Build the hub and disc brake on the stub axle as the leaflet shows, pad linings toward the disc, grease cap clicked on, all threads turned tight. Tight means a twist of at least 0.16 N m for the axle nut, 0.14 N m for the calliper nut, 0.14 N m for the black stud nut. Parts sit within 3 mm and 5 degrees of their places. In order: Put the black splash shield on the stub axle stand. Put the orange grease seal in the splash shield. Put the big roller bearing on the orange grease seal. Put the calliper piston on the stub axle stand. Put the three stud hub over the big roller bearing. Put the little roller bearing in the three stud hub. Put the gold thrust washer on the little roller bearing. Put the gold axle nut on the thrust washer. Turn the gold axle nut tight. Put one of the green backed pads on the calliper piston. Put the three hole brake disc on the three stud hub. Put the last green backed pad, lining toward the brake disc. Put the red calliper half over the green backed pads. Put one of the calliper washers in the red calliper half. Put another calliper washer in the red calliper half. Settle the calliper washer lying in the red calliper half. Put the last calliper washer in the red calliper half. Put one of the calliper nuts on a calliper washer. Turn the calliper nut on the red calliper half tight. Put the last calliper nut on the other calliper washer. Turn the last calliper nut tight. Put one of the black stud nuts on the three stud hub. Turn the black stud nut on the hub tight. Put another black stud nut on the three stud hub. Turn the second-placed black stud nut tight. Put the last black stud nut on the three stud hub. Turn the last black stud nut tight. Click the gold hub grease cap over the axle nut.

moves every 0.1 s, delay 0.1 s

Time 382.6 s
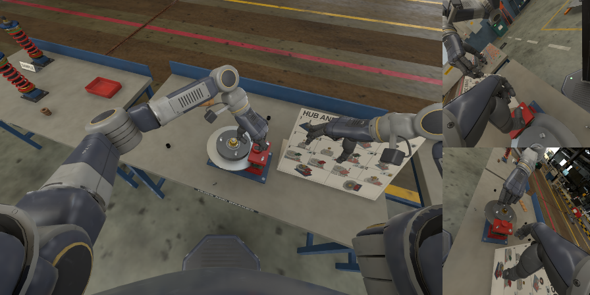C557 R575611320500600500429500570082t515498625i524595626m506595626r490540566l478539559e618588236 L523624331505600497418505557017t517475607i517431608m506456574r490460566l479461559e435583313 E500557

L488510495500483500500i500499500
L485512495500476500500
R499499498 L483514495500471500500e465514482
L483514496500469500500e466512480
L484513496500469500500e471512479
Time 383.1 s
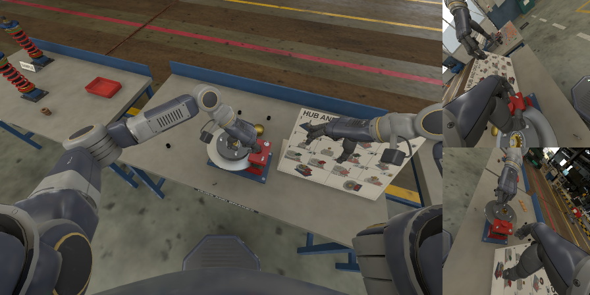C557 R575610319500600500429500570082t515498625i524595626m506595626r490540566l478539559e619588236 L516631330505600499402505519019t517477607i517430608m506456574r490460566l479461559e421589307 E500557

L486512495500468500500e476512479
L487512495500468500500e480514479
L487512495500468500500
L487512496500468500500
L487511497500468500500
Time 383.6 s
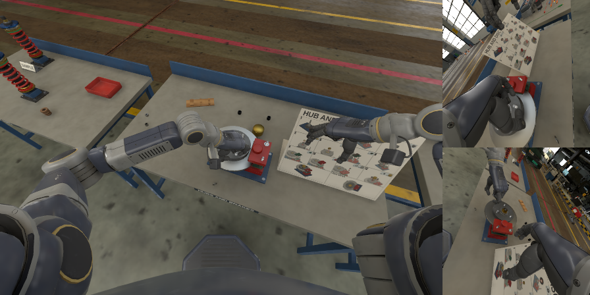C557 R576611320500600500429500570082t515498625i524595626m506595626r490540566l478539559e619588235 L509638328505600502408505460019t517477607i517430608m506456574r490460566l479461559e409597295 E500557

L487511497500468500500
L487511497501468500500
L487511497501468500500
L487512496500468501500e517525479
L487513497500467501500e520521482
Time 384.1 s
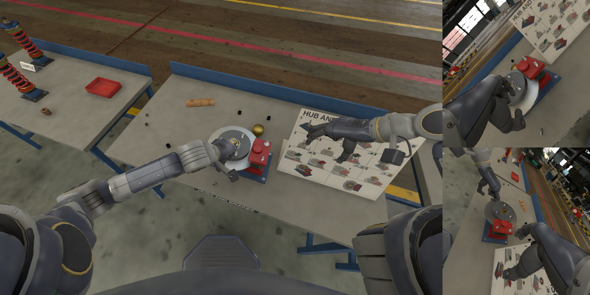C557 R576611320500600500429500570082t515498625i524595626m506595626r490540566l478539559e619588236 L502644326504600504447506416019t517477607i517430608m506456574r490460566l479461559e412613281 E500557

L488514497500468501500e523519483
L489516497500468501500e524518485
L488517497500468501500e525516487
L488517497500468501500e524513489
L489519497500470500500e522509491
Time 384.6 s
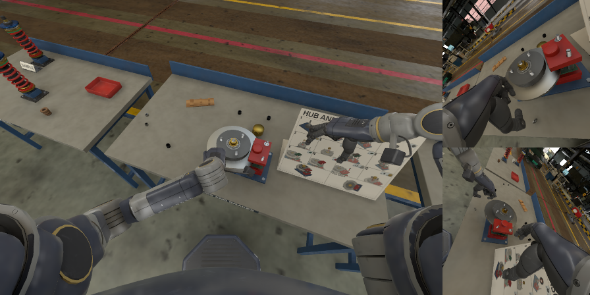C557 R576610320500600500429500570082t515498625i524595626m506595626r490540566l478539559e619588236 L496652325500600505504505400019t517477607i517430608m506456574r490460566l479461559e424623271 E500557

L489522497500477500500
L489524497500485500500
L489528497
L490532497e495504484
L492534497500500500500e495502489
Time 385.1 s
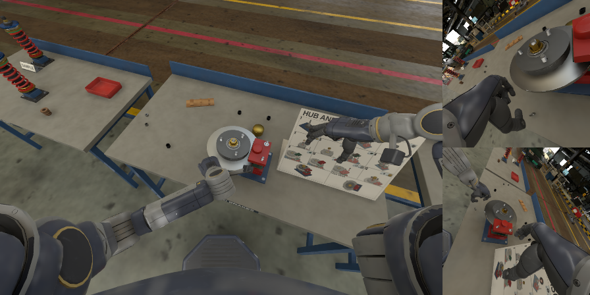C557 R575611320500600500429500570082t515498625i524595626m506595626r490540566l478539559e618588236 L491666324499600505534505406019t517477607i517430608m506456574r490460566l479461559e430627264 E500557

L495533498e497501493
L498529498
L499522499
L499512499
hold
